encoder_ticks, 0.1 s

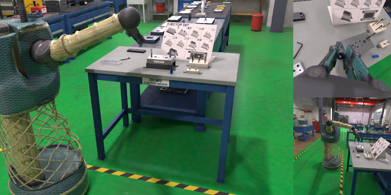R joints 129 51 59 120 71 69 81, 764 -237 196, 62 -10 -78, -17 -99 0, 18. Torso joints 551. Base. Camera -621 -1765 706, 62 66 -42, 72 -69 -3
3510,2630,2717,3410,2861,2833,2967,18,551,0,0,2048

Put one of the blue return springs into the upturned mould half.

3511,2612,2706,3356,2868,2875,3021,9,551,0,0,2048
